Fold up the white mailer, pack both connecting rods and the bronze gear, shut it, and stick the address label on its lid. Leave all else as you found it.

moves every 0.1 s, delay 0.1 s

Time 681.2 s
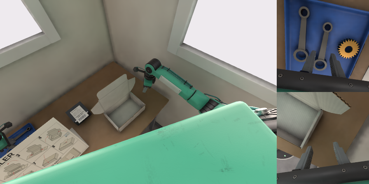C557 R506675371481598502510500600051e586634309 L305707285500600500577500436035e348603219

L501508498
hold
hold
L501499500500500500465
L501499500
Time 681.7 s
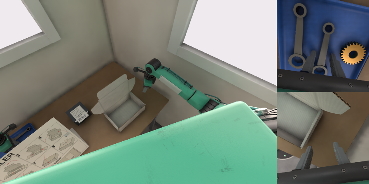C557 R506675371481598502510500600051e586634309 L305713285500600500577500436035e350606221

hold
hold
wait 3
L503479499
L506459500
L516448502
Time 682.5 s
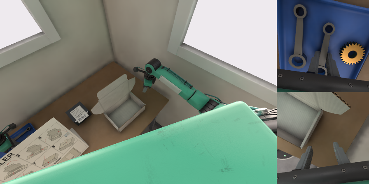C557 R506675371481598502510500600051e587634309 L306710285500600500577500436017e349604219

L529446505
L539449507500501500500
L545453509
L547456510501501500500
L548456510
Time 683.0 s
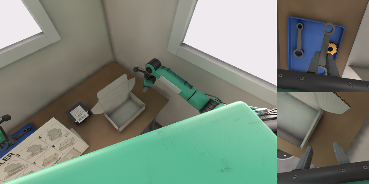C557 R506675371481598502510500600051e586634309 L321683289499600500576501435017e342588206

L548456509
L549456510
L548456510500501500500e497491504
L548457510
L548456510501501500500
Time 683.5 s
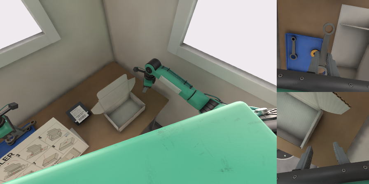C557 R506675371481598502510500600051e586634310 L346660294498600501575502434017e340580204

L549457509
L551458510
L553464510500501500500
L557479511
L561495511500501500500
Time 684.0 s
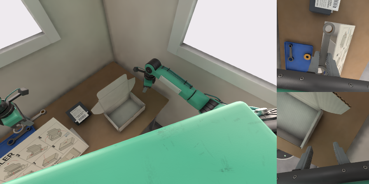C557 R506675371481598502510500600051e586634310 L373638299497600502574503433017e340582211

L561509510501501500500
L560516509501501500500
L559519509e521533541
L559519509501501500500
L560519509
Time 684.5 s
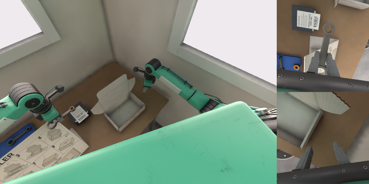C557 R506675371481598502510500600051e586634309 L405643305497600502573504432017e348600232

L559519508500501500500
L559520509
L558519509501501500500
L558520510501501500500
L556521512
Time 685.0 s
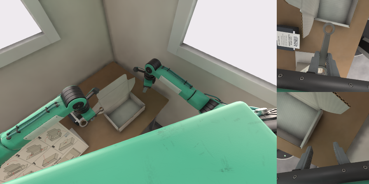C557 R505675371481598502510500600051e586634309 L438655310496600503572505431017e367618253

L550524521501501500500
L542528531
L534531539501501500500
L527531543
L524532546501501500500
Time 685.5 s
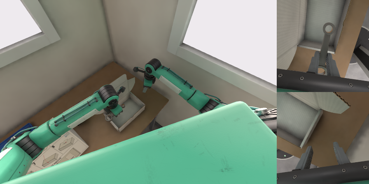C557 R505675371481598502510500600051e586634309 L464670325496600504571506430017e390627269

L522531545
L518526538
L513519529
L506510515
L500502504501500500500
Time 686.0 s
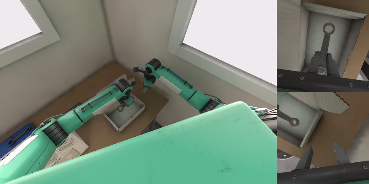C557 R505675371481598502510500600051e585634309 L476686346495600504570506429017e410627280

hold
hold
hold
hold
L499499499
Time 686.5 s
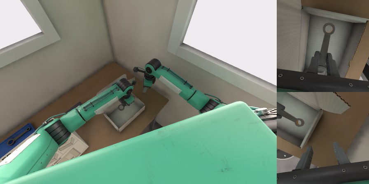C557 R505675371481598502510500600051e586634309 L476687348495600505570507429017e411627281

L498499498
hold
hold
hold
L498515498
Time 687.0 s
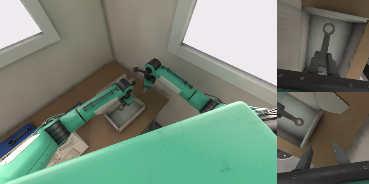C557 R505675371481598502510500600051e586634309 L476687348495600505570507429017e410627281

L497532498
L498541498
L500540499e513506498
L500533498501501500500
L499523499
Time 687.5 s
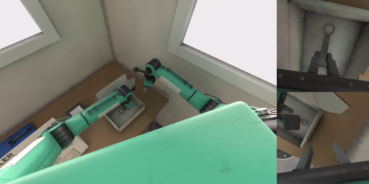C557 R505675371481598502510500600051e586634309 L475704347495600504570506429017e415630279

L500513498
L500507498500500500515
hold
hold
L499499499
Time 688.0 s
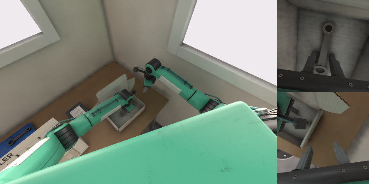C557 R505675371481598502510500600051e586634309 L475712347495600505570507429032e418632278

hold
hold
hold
L500480499
L499460498
L497447495
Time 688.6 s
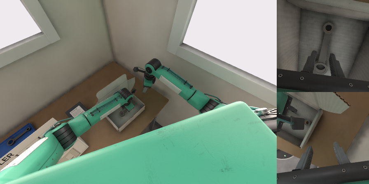C557 R505675371481598502510500600051e585634309 L475706348495600505570507429032e416631278

L495442490e476488504
L490443480500499500500e471489499
L484448468499499500503
L479453461
L477457458499499499500
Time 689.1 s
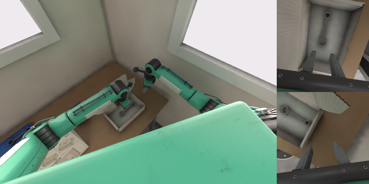C557 R505675371481598502510500600051e586634309 L470677337495600505571507429035e401627277

L474459457
L471461460499499500500e462487484
L460470470e458481483
L447479482498499500500
L440489493
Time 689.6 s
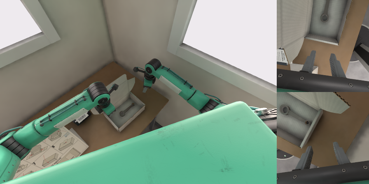C557 R505675371481598502510500600051e586634309 L452658319496600505572506430035e380621266

L437496501499499499500
L437499504
L438499505500499500500
L438499505
L438499505499499500500
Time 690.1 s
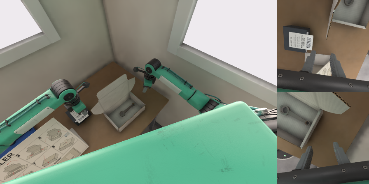C557 R506675371481598502510500600051e586634309 L417656320497600503573504432035e360610250

L438499505
L438500505500499500500
L439504501
L440509496500499500500
L442516490500499500500
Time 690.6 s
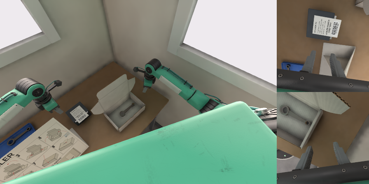C557 R506675371481598502510500600051e586634309 L383658322498600502574503433035e349600236

L445522486500499500500
L446524484
L447524483500499500500
L447524483e496494488
L447525482500499500500
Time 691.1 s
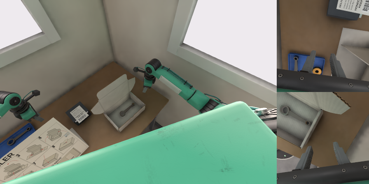C557 R506675371481598502510500600051e586634309 L352671315499600501575502434035e345595224

L447525483
L447525483499499500500
L447525483
L448525483
L448525483500499501500
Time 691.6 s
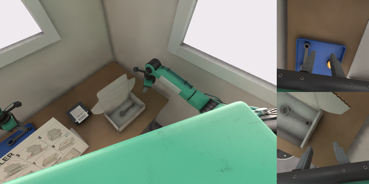C557 R506675371481598502510500600051e586634309 L321686306500600500576500435035e345595221

L448524483
L457519486500499500500
L467514490
L484508495
L497501499
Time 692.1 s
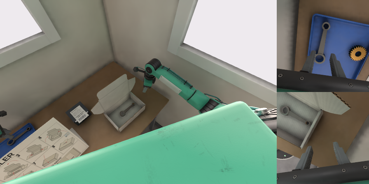C557 R506675371481598502510500600051e587634309 L297697298501600500577499436035e349601230

hold
hold
hold
hold
L503498500
L504498500
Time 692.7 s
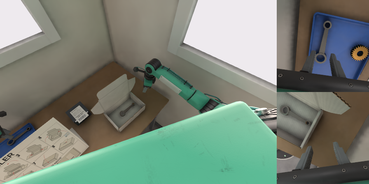C557 R506675371481598502510500600051e586634309 L297697298500600500577500436035e349602231

L503498500
hold
hold
L501513500
L501528500500501500500
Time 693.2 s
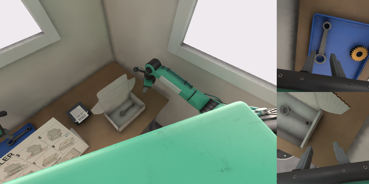C557 R506675371481598502510500600051e586634309 L297698299500600500577500436035e349602231

L502531501
L501525500
L502516499
L502507499
L501502498
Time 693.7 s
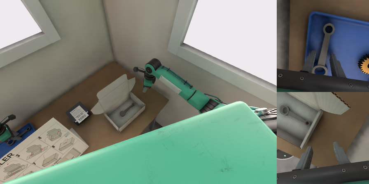C557 R506675371481598502510500600051e586634309 L298712299501600500576500435035e357609243

hold
L502498499
L502498499500500501465
hold
hold
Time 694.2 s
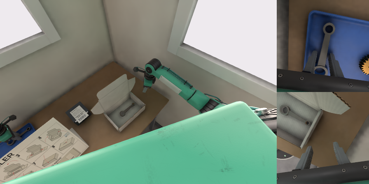C557 R506675371481598502510500600051e586634309 L298713299500600500576500435019e357610244

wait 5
L501497499
hold
hold
hold
L504478499
L507459499e476478462
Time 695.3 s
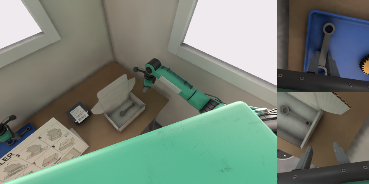C557 R506675371481598502510500600051e587634309 L298712299500600500576500436017e358610244

Re495502500 L517449499e474471458
L531449501
L541452503500501499500
L548457504
L552459505501501500500
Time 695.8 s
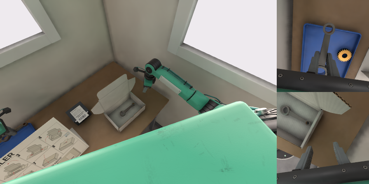C557 R506675371481598502510500600051e586635309 L312687300499600500576501435017e345596222

L552460504
L552460504
L552460505500501500500
L552460505
L552460505
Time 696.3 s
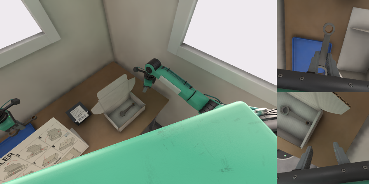C557 R506675371481598502510500600051e586634309 L339666303498600501575502434017e342586212

L553460505500501500500e498494507
L552460505
L552460504501501500500
L553461504
L556467505
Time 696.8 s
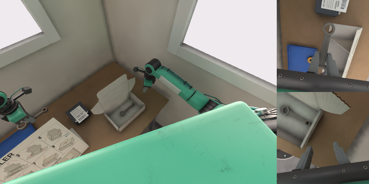C557 R506675371481598502510500600051e586634309 L367645305497600502574504433017e340584214

L559475505500501500500
L561488505
L563500504500501500500
L563508504
L563510504501501500500
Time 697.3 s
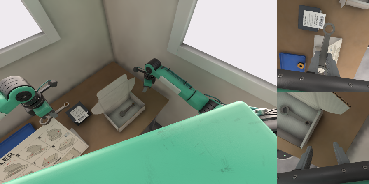C557 R506675371481598502510500600051e586635309 L400638308497600502573504432017e345593230

L562512504e526527541
L561513505
L559518509500501500500
L555524514
L550529519501501500500
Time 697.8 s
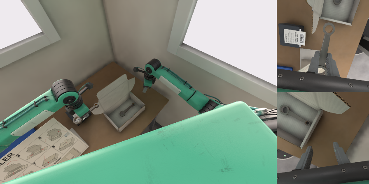C557 R506675371481598502510500600051e585635309 L433648312496600503572505431017e360609253

L546532522
L545534523501501500500
L544535524
L543534524501501500500
L543535525
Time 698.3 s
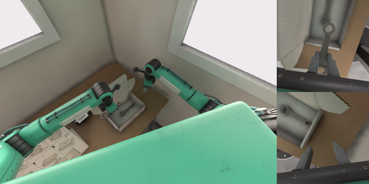C557 R505675371481598502510500600051e585635308 L458667325496600503571505430017e383622268

L544535525501501500500
L543534524
L536529520
L527522515501500500500
L514512508
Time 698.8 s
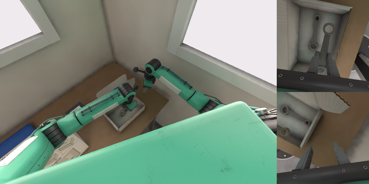C557 R505675371481598502510500600051e585635308 L480684337495600504570506429017e407628279

L503503503501500500500
hold
hold
hold
L499498499
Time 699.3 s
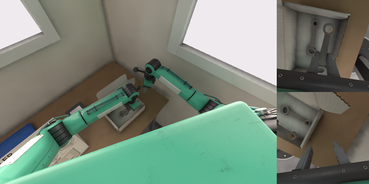C557 R505675371481598502510500600051e585635308 L484687340495600505570507429017e412628280

L498498499e497497503
L497499498
hold
hold
hold
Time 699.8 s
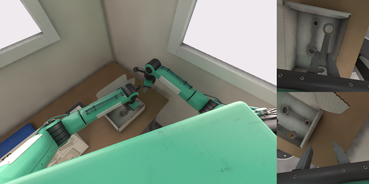C557 R505675371481598502510500600051e585634308 L483687339495600505570507429017e411627281

L499516499
L499533499
L499540499
L500540499
L499534498
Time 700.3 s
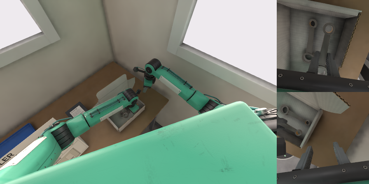C557 R505675371481598502510500600051e585634308 L483702340495600504570507429017e414630278

L499524498
L499513499
L499506499501500500515
hold
L499500498500500500500
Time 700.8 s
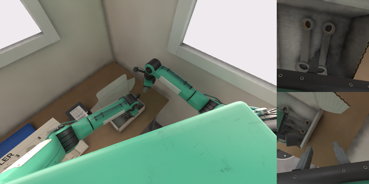C557 R505675371481598502510500600051e585634308 L483712339495600505570507429027e418633276

hold
hold
L500499499
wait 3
L499480499
L498459498e485490508
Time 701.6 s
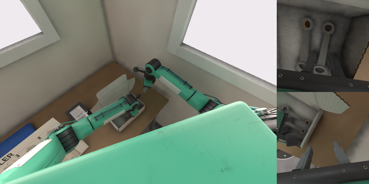C557 R505675371481598502510500600051e585634308 L483712339495600505570507429032e418633276

L494447495500501500500
L487445488500503500509
L473454476499506500500
L461467466499508500512
L454477460499510500500
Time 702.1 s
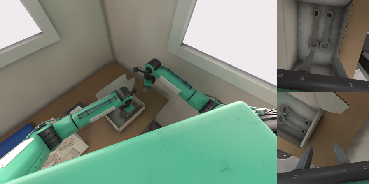C557 R505675371481598502510500600051e585634308 L474686332495600505566507425050e403628276

L451483458499510500508e445487472
L451485457499510500500
L452485458498511500508
L451485460498511500500
L449485464499511500504
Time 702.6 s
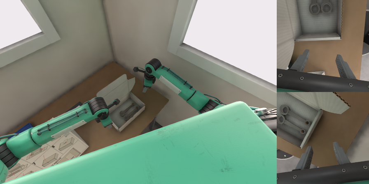C557 R505675371481598502510500600051e585634309 L448676311496600505549506413066e374621260

L445487480499511500500
L442489500499511500500
L442492518498511500500
L445495530499511500500
L447495535499511500500
